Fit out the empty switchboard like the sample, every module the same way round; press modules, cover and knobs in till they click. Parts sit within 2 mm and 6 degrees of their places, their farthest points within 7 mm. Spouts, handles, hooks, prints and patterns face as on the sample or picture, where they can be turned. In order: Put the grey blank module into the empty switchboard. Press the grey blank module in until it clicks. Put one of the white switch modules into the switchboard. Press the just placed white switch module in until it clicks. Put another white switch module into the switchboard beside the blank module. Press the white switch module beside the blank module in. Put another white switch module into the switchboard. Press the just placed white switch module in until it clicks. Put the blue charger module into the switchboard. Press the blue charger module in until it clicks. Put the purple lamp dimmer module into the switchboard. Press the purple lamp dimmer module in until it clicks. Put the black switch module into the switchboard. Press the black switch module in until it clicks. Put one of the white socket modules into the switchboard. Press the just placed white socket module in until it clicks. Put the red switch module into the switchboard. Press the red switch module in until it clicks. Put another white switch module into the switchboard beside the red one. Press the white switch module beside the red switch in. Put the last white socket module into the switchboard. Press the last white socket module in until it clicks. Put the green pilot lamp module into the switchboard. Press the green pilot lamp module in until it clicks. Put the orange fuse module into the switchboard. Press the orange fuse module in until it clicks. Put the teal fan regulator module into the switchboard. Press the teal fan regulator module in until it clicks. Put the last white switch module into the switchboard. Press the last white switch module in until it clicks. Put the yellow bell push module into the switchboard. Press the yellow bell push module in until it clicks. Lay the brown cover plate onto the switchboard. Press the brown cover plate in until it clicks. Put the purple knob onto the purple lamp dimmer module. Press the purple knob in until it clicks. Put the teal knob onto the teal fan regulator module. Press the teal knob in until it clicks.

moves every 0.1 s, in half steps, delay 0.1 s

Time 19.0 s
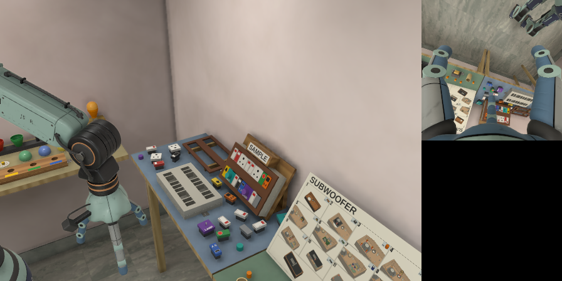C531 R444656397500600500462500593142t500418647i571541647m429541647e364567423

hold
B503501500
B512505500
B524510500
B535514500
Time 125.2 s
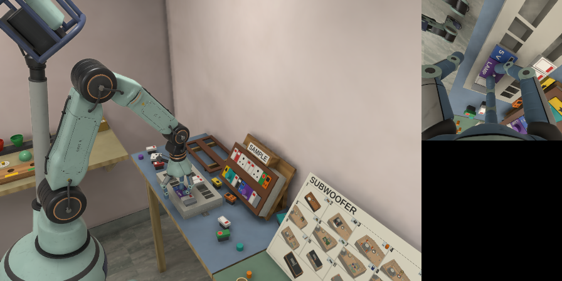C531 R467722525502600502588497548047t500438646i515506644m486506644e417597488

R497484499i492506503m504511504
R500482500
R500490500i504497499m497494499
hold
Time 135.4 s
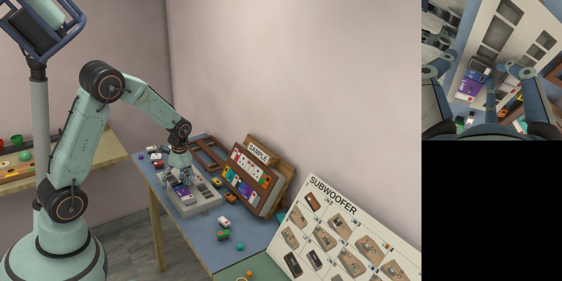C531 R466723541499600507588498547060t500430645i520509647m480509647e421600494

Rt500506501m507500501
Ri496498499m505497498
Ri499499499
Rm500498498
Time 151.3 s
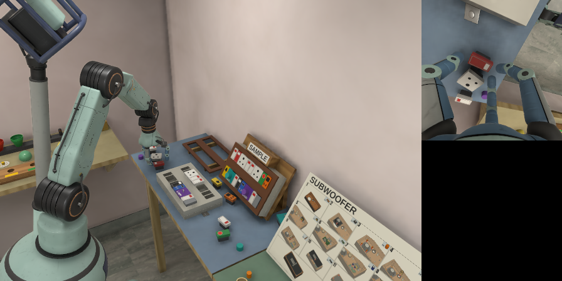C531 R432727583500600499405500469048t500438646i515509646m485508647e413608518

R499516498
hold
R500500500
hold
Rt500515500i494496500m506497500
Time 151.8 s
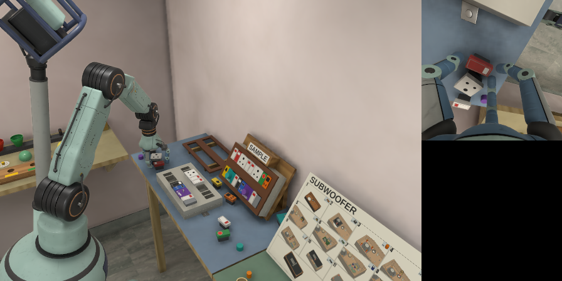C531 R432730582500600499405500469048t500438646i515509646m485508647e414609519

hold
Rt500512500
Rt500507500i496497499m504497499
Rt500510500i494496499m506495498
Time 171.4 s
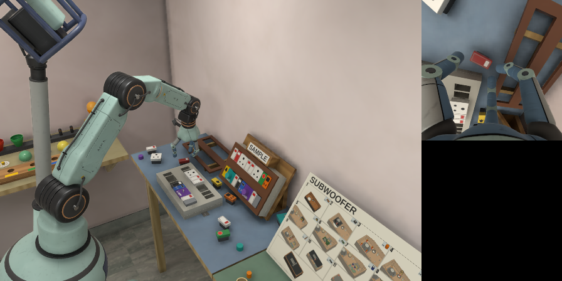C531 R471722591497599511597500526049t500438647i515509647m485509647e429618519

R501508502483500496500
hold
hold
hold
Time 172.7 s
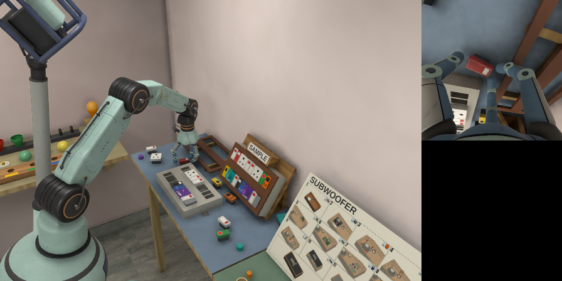C531 R471730591500600500597500525049t500438647i515509647m485509647e430625526

hold
hold
Rt500505500m503498500
Rt500507500i496497499m505497499
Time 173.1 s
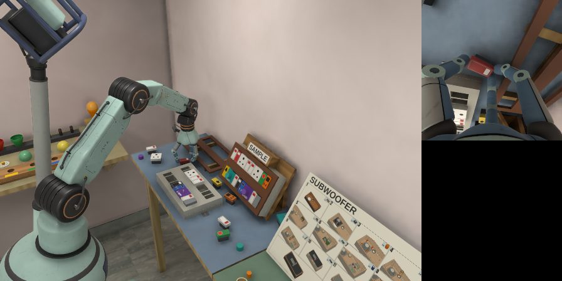C531 R471730591500600500597500525035t500448647i510507648m489506647e430625526

Rt500510499i495495497m507495498
Rt500512498i494494496m508494496
Rt500513498i493493495m508493495
Rt500514498i492492494m508492494
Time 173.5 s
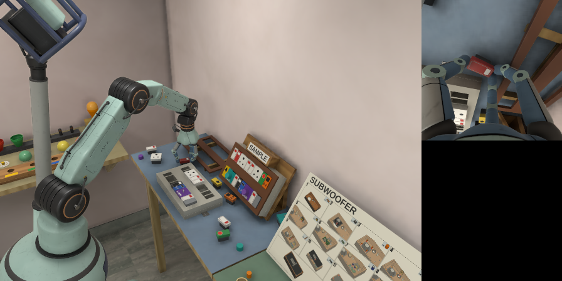C531 R471730591500600500597500525032t500450646i509506647m491507648e430625526

Rt500515498i492490493m508490492
hold
hold
R500476500
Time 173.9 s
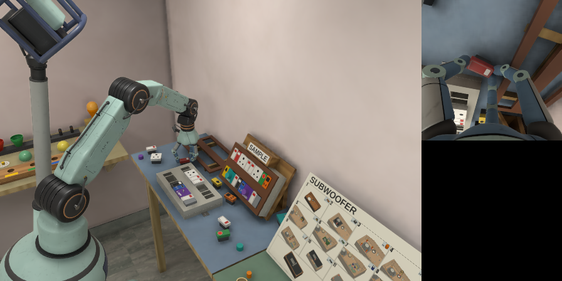C531 R471730591500600500597500525031t500450646i509506646m492506646e430625526

R501452493500498500500
R505432468500490500500
R510428440500482500500
R516450410500474500500
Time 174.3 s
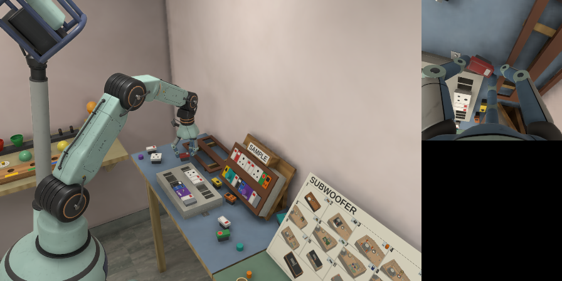C531 R472719587500600500596500530031t500450646i509506646m492506646e429620522

R518484398498470501500
R514510421498476501500
R508520454498486501500
R503516481
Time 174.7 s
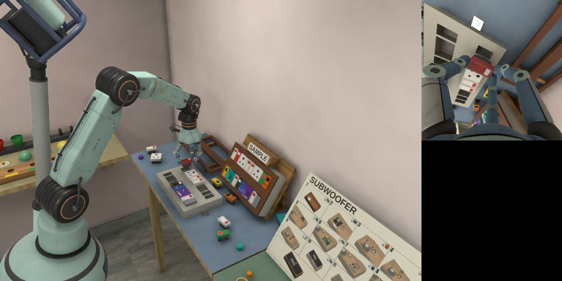C531 R475716569500600500589500546031t500450646i509506646m492506646e427610510

R500506496500498500500
R500500500
hold
hold
R502504499
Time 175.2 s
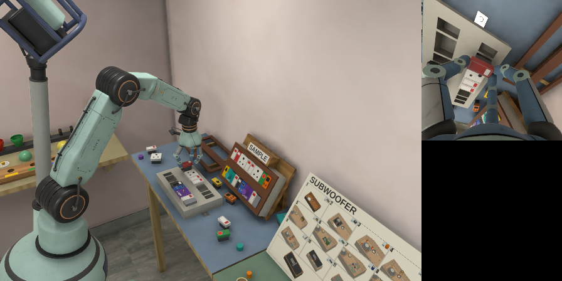C531 R475718567500600500588500548031t500450646i509506646m492506646e427610509

R504510499503498501500
R503512497504498500500
R501510497
R500508500
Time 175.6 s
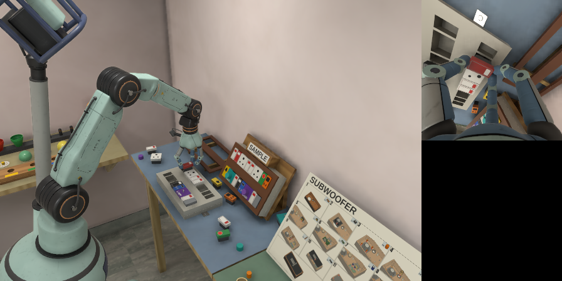C531 R475719567500600502587499549031t500450646i509506646m492506646e428610509

R499508503
R500506500
hold
Rt500503500i500499501m499499502
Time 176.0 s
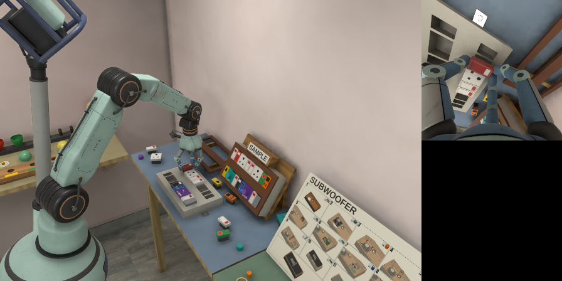C531 R475721567500600502587499549031t500450646i509506646m492506646e428611509

Rt500504500i500498501m498498502
Rt500506500i499497501m498497502
Rt500508500i498495500m500495500
Rt500510500i497494498m501493499
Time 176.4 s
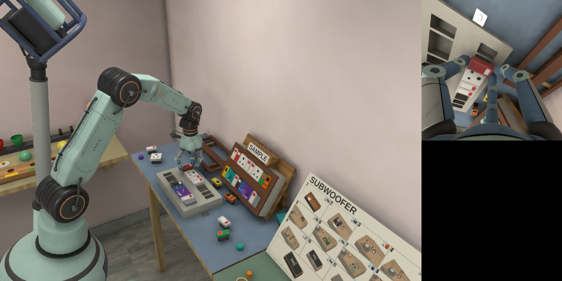C531 R475721567500600502587499549034t500449647i509507648m490507648e428611509

Rt500511499i497492496m503492496
hold
hold
Rt500504499i500499498m502499497
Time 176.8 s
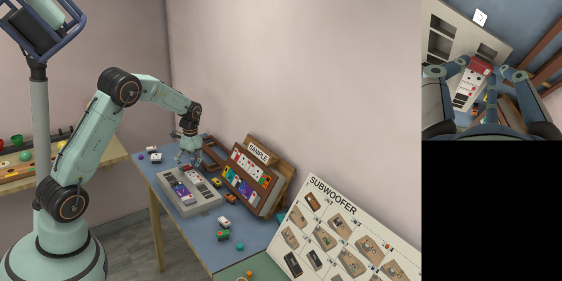C531 R475721567500600502587499549032t500449647i508506647m490505648e428611509

Rt500506499i500498498m503499497
Rt500508498m504498497
Rt500510498i499496498
Rt500512498i498494498m504495498
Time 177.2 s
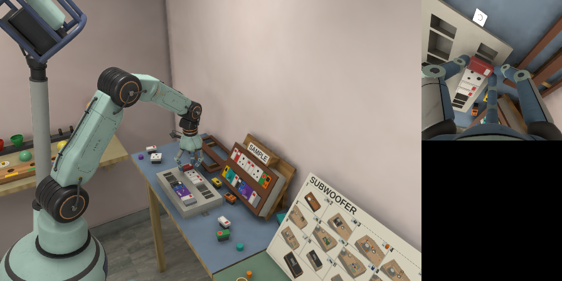C531 R475721567500600502587499549033t500449646i510506646m491507646e428611509

R500506500t500513499i497493499m503493499
R499520503501498502500
R499524503
R500514500t500501501i498497498m499497499
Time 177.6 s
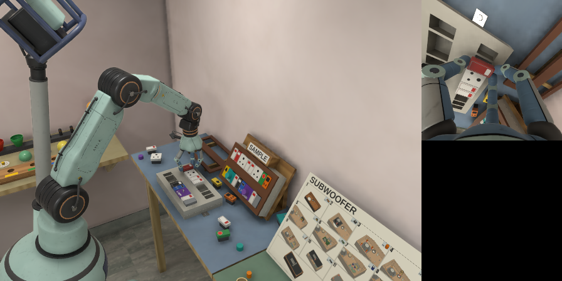C531 R475722567499600502587499549032t500451646i510507647m492507647e429611510

R500502500t500502502i497496498m498495499
Rt500504502i497494497m498494498
Rt500507501i496493497m498492498
Rt500509500i496493497m499492498
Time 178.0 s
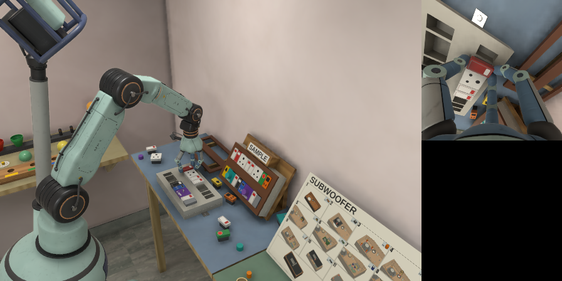C531 R475723567499600502587500549033t500448648i509506647m491506647e429612510

Rt500512498i497493497m500492499
Rt500488499i507500498m493499499
Rt500475497i511503499m488502499
Rt500470494i511503499
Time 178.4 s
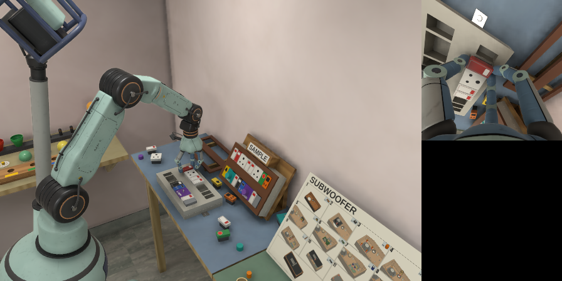C531 R475723567499600503587500550033t500447648i509505646m490505646e429612510

Rt500487497i512506500m488504499
Rt500504501i502503501m492505501
Rt500511503i497501501m499505502
Rt500510502i494499501m506501502
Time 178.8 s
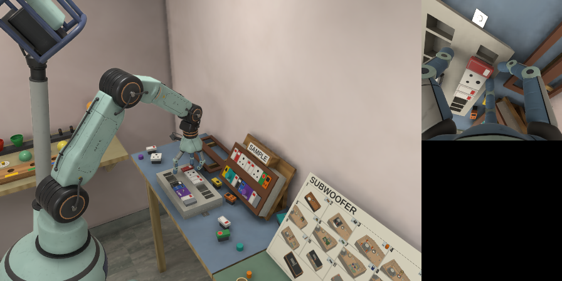C531 R475724567499600502587500549065t500427645i520510645m477510645e429612510

Rt500508501i496499501m508498501
hold
Rt500504500
hold
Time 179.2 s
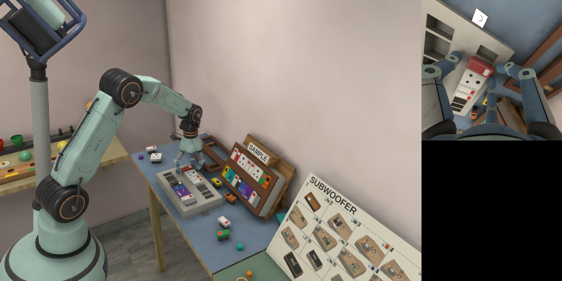C531 R475724567499600503587499549050t500437647i516509647m484509647e429612510

Rm501500500
hold
R500492500500506500500
R500472500500520500500
R497460499499544498500
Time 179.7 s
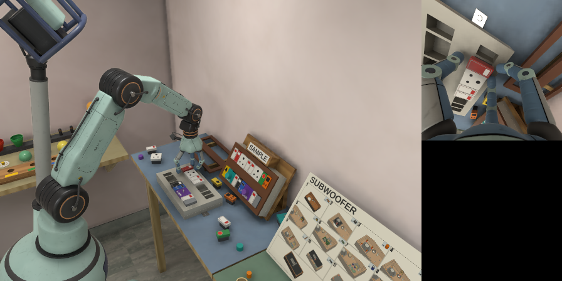C531 R475722567499600502589500546049t500438646i515509647m485509647e428611509

R488468496497576499500
R476486494498600501500
R472498494499608503500
R474506493499602503500
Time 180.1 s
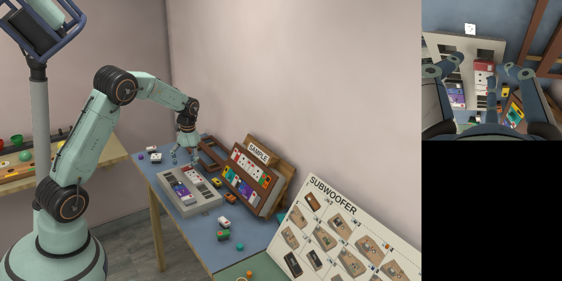C531 R473717566501600502600499499049t500438646i515509647m485509647e426608508

R483512496500580500500
R493522499500550500500
R497532499500524500500
R500536500
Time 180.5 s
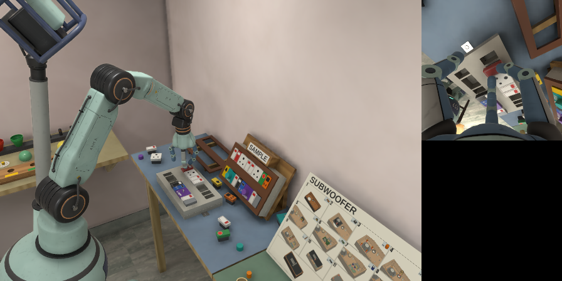C531 R469719566501600501582500443049t500438646i515509647m485509647e425607507

R497540499
R498544501i504503504m497503503
Rm495505505
R501528502i507505506m496505505
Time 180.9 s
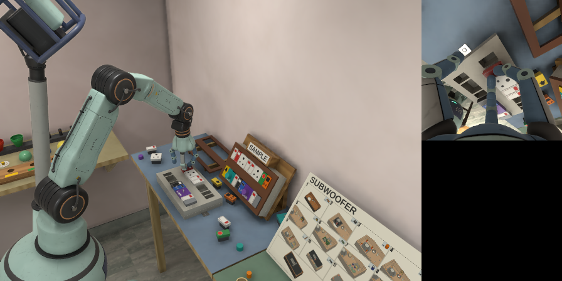C531 R469722565502600501580499440042t500438646i510505642m488506643e425608508

R501502502i509507506m497506505
R501484502i512508507
R501484502i506503503m496502503
Ri504500501m497499501
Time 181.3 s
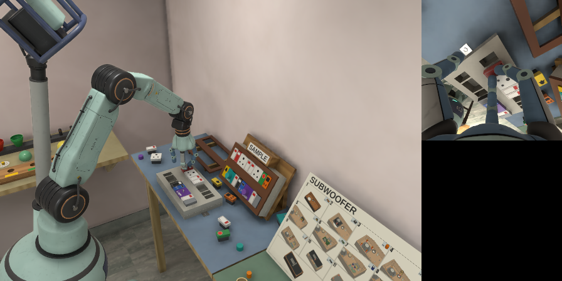C531 R469720566501600501580499440048t500438646i514509646m487510646e425608508

Ri499498499m499498500
Ri498499499
R502502499i498499499
R502508499498500501500
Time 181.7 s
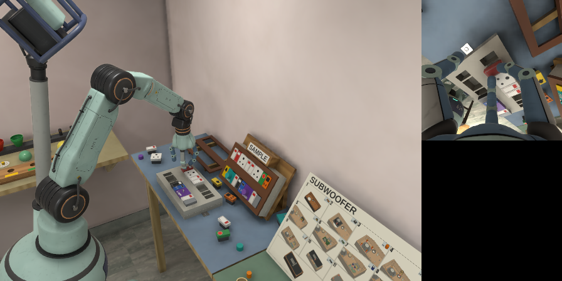C531 R469719566501600501581500441050t500438646i516509647m485509647e424607507

R502516499
R500524500
R498534501501498502500m501500500
R498544501i499501502m502501500
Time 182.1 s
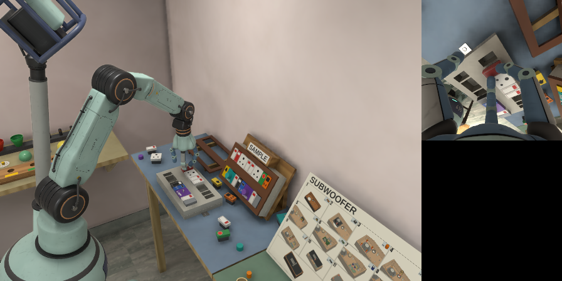C531 R469721565501600501580499441049t500438646i515508645m484508646e425608508

R498550501i499502504m503502501
R498542501499500503500i497501503m502503503
R494530502i497502503m506504503
R494502502i497503503m509504502
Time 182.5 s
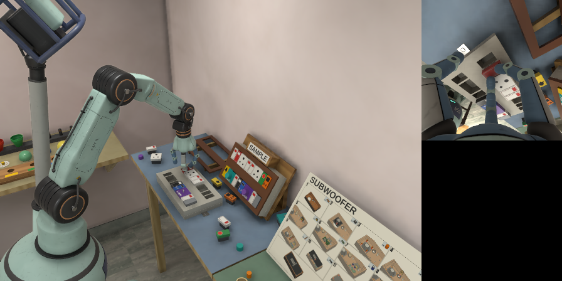C531 R470722565502600501581499441047t500438646i514507645m485507645e426609509

R496484501
R497484499i503500499m497499500
Ri504499499
Ri503499499
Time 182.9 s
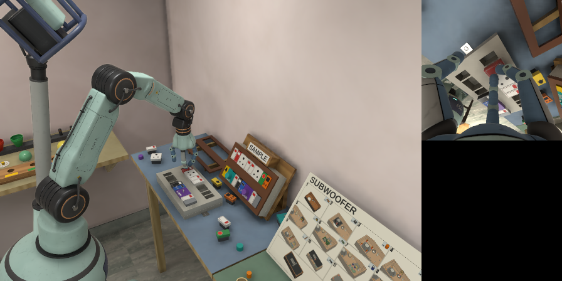C531 R469719565500600500581500441045t500438646i513509647m489509647e425608508

hold
R498496505500498500500
R490490517500492500500
R475486536500482500500
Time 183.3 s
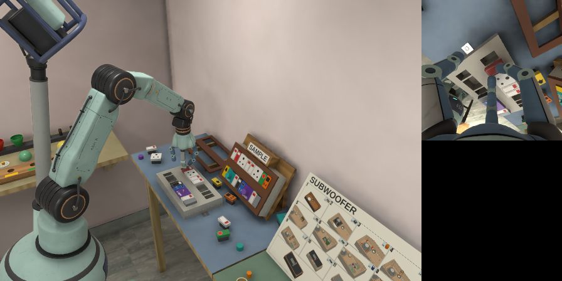C531 R468719567500600500582500443048t500438646i515508646m485509647e424608508

R459488559500468500500
R445494578500458500500
R436498588500454500500
R434500593500452500500
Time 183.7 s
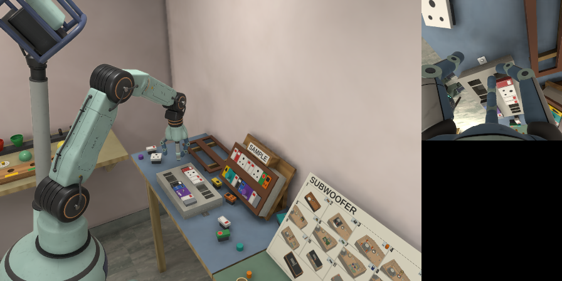C531 R459717580500600500594500465048t500438646i515508646m485509647e422609513

R434500593501450502500
R434502593501450502500
R434502593501450502500
R435506591500452500500
